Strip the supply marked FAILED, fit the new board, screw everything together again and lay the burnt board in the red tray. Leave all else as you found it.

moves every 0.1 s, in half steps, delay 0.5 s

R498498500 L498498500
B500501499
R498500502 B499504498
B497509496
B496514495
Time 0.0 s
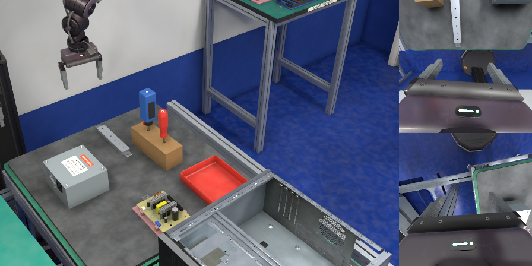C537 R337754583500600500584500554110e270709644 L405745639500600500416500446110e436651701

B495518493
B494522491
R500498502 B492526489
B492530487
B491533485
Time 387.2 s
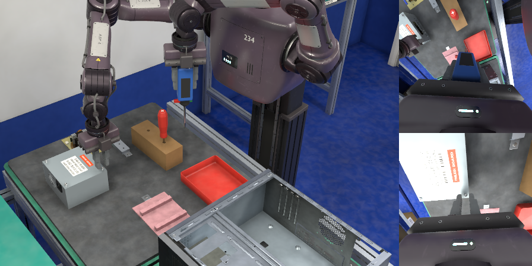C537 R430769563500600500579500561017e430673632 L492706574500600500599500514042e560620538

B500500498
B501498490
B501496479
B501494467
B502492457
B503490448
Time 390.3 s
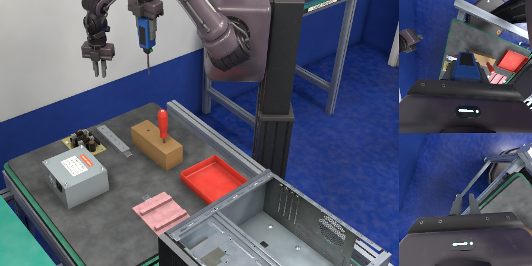C537 R410769691500600500599500484017e461673738 L457707648500600500582500443042e481621574

L441524423500472500500e490520470
L439524423498472502500e490520474
L439524421498472502500e488522478
L441526423500472500500e480532474
L441526423500472500500e474540474
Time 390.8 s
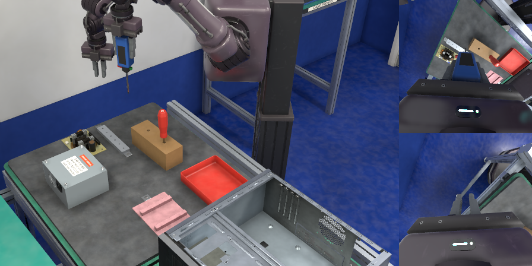C537 R410769691500600500599500484017e461673738 L440715627500600500594500466042e479626562

L441528423500474502500e476534482
L445528429498476502500
L453524441500478502500
L467516457500484502500e482526496
L480510474500490500500e482528496
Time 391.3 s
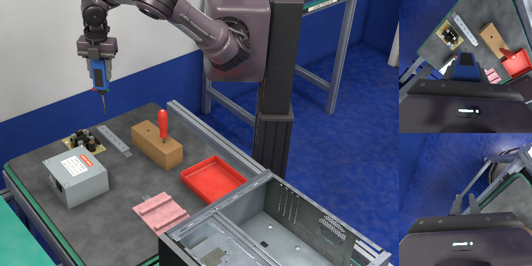C537 R410769691500600500599500484017e461673738 L423723605501600500600499493042e476634553

L492504490
hold
L504496502
hold
hold
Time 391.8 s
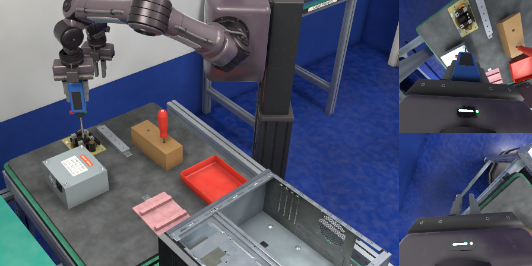C537 R410770691500600500599500484017e461673738 L410730589500600500599500512042e472641549

hold
hold
hold
hold
hold
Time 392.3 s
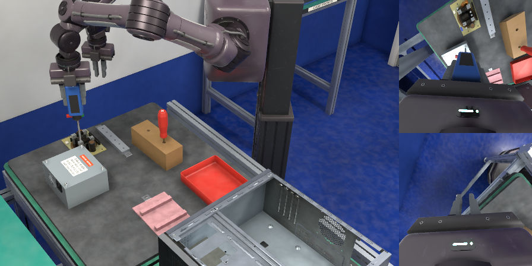C537 R410769691500600500599500484017e461673738 L409731588500600500599500513042e472642549

hold
L504496504
hold
L504496502
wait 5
L504510502500498502500
L504522502
L502522502
L502518500
L502516500
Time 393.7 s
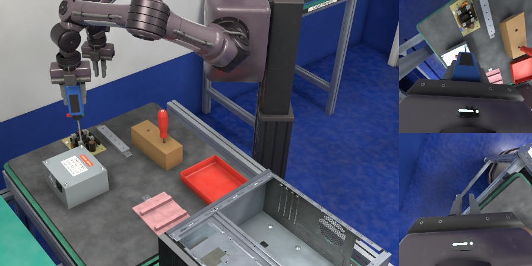C537 R410769691500600500599500484017e461673738 L409731588500600500599500513042e472641549

L502516500
L502516500500500500500
L502516500
hold
hold
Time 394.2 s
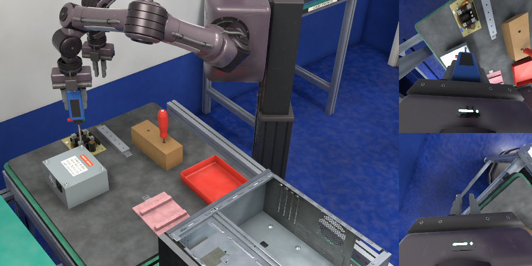C537 R410769691500600500599500484017e461673738 L409736589500600499599500514042e470644549

hold
hold
hold
L502516498
hold
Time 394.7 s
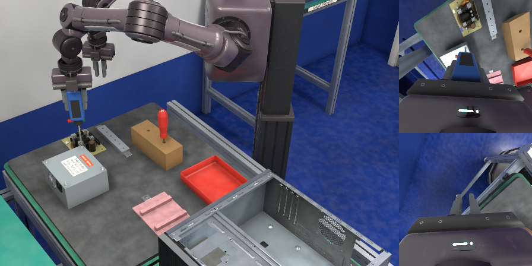C537 R410769691500600500599500484017e461673738 L409736589500600499599500514042e470644550

hold
hold
hold
hold
hold
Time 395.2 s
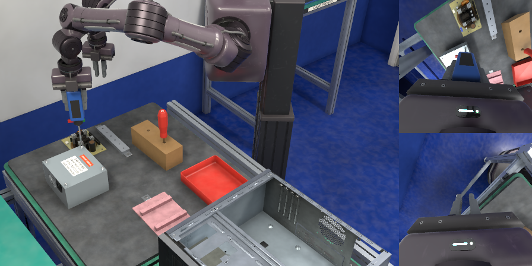C537 R411769691500600500599500484017e461673738 L409736589500600499599500514042e469644550

L504514500
hold
hold
L502514498
hold
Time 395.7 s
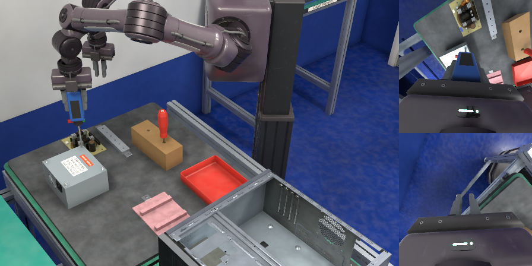C537 R410769691500600500599500484017e461673738 L409736589500600499599500514042e469644550

hold
hold
hold
hold
hold
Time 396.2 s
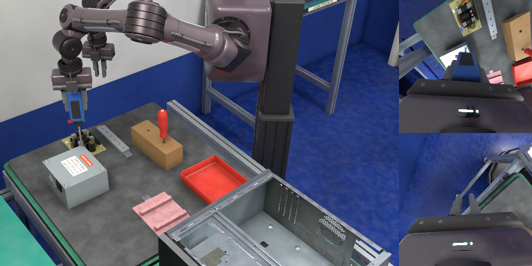C537 R410769691500600500599500484017e461673738 L409737589500600499599500514042e469645550

L504512500
hold
hold
hold
L502514500
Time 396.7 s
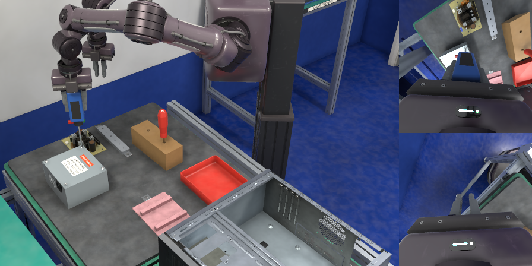C537 R410769691500600500599500484017e461673738 L409737589500600499599500515042e469645549

hold
hold
hold
hold
hold
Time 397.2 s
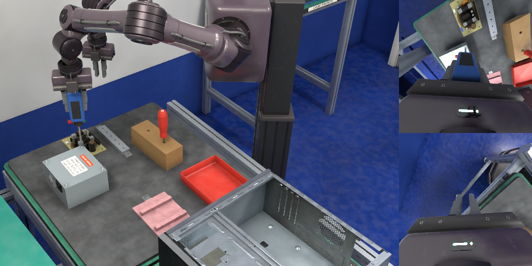C537 R410769691500600500599500484017e461673738 L409737589500600499599500516042e469645549

hold
L504506498
L504500498502502502500
L504496500502494502500
L502494500500486502500
L502484500500488500500
L498472496
L484472486500502502500
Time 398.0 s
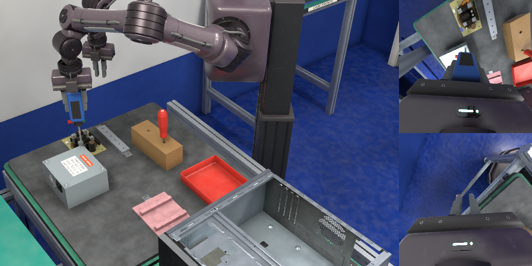C537 R410770691500600500599500484017e461673738 L409737589500600499599500516042e470645549

L466478471500504502500
L445482455500506500500e482498532
L429484445500508500500e471502544
L427488443500508500500e467510548
L435492449500506502500e461524545
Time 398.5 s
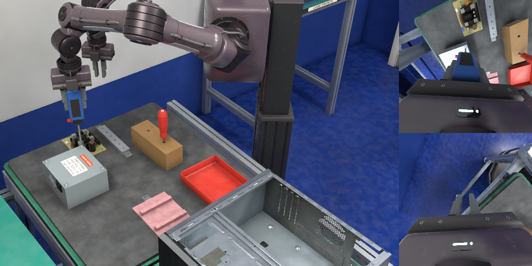C537 R410769691500600500599500484017e461673738 L408734588500600499597500522042e470644549

L453494461498506502500e467532536
L472500476
L490500490
L500498498500500502500
L504496500
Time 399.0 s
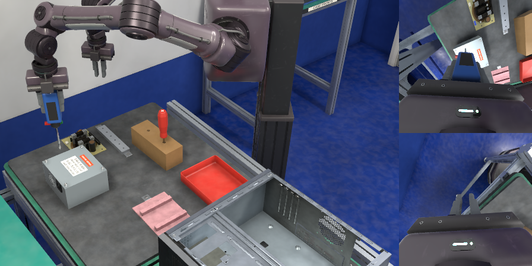C537 R410769691500600500599500484017e461673738 L391730574500600500599500516042e464645558

hold
hold
hold
hold
hold
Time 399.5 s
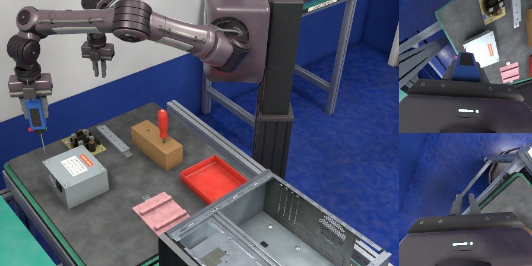C537 R410769691500600500599500484017e461673738 L385730570499600499599501514042e461648560

hold
L506510502
L506522502500500498500
L504524502
L504520502
L504516500
L506516500
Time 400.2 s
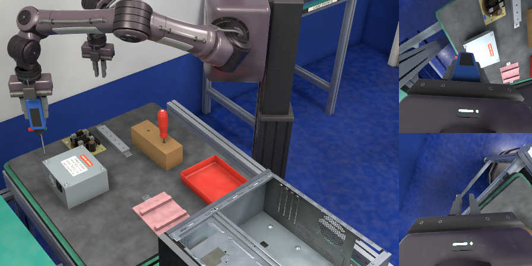C537 R410769691500600500599500484017e461673738 L385731570499600499599501514042e461649560

hold
L504516500e490524500
hold
hold
hold
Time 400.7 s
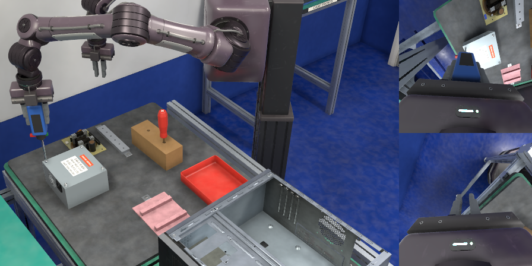C537 R411769691500600500599500484017e461673738 L385736570500600499599500514042e460651560

hold
L504516500
hold
hold
hold
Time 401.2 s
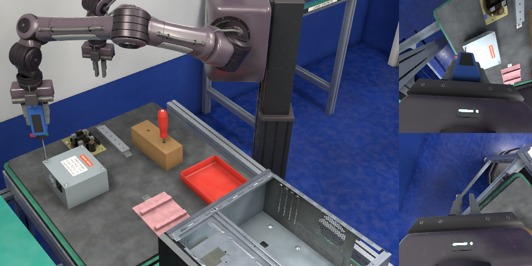C537 R410769691500600500599500484017e461673738 L385736570500600499599500514042e460653559

hold
hold
hold
hold
L504514500
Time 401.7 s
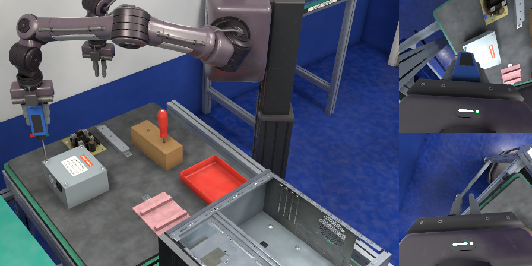C537 R410769691500600500599500484017e461673738 L385736570500600499599500514042e459653559

hold
L504514500
hold
hold
L504514500
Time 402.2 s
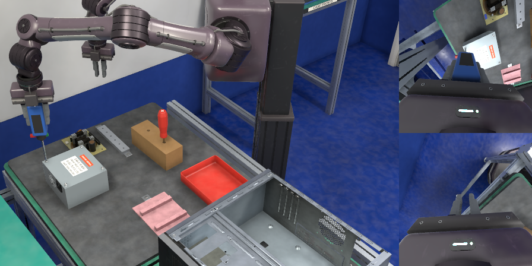C537 R410769691500600500599500484017e461673738 L385736570500600499599500514042e459653559

hold
hold
hold
L504512500502502500500
hold
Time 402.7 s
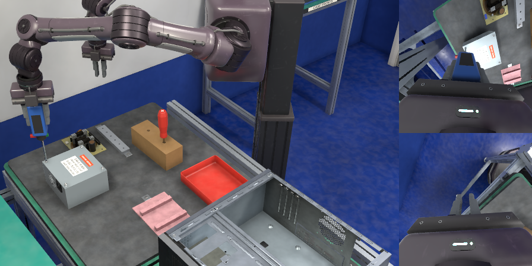C537 R410769691500600500599500484017e461673738 L385737570500600499599500514042e459653559

hold
hold
L504514500
hold
hold
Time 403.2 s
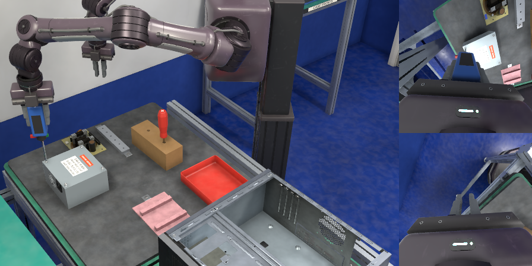C537 R410769691500600500599500484017e461673738 L385737570500600499599500515042e459653559

hold
hold
hold
hold
hold
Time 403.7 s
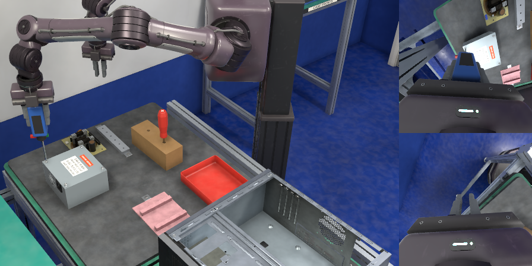C537 R410769691500600500599500484017e461673738 L385737570500600499599500515042e459653559

L504506500
L504500500500502500500
L504496500500494500500
L504494500500486500500
L506484500500488500500
L510472496500496502500
L522472478500502502500
L537478457500504500500
L553482435500506500500
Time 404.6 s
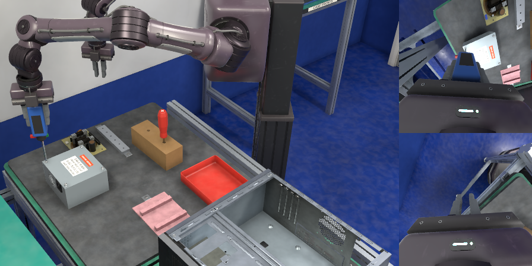C537 R410770691500600500599500484017e461673738 L385737570500600499598500519042e459653559

L563484421500508500500
L565486419500506500500e549488441
L559490427500506500500e545492453
L543496447500506498500e530500468
L528502468e514504484
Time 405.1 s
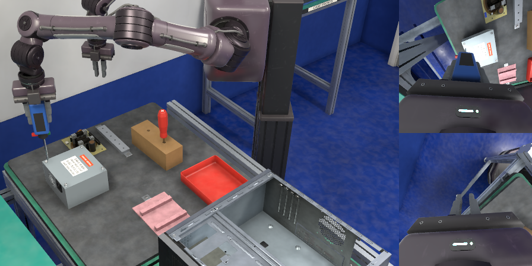C537 R410769691500600500599500484017e461673738 L390732564500600499598500520042e467649549

L514500488
L506498498
hold
hold
hold
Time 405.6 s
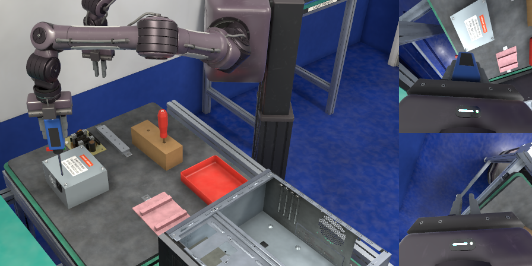C537 R410769690500600501599500484017e461673738 L405730545500600500599500514042e479648536

hold
hold
hold
hold
L502508504500502502500
L502520504
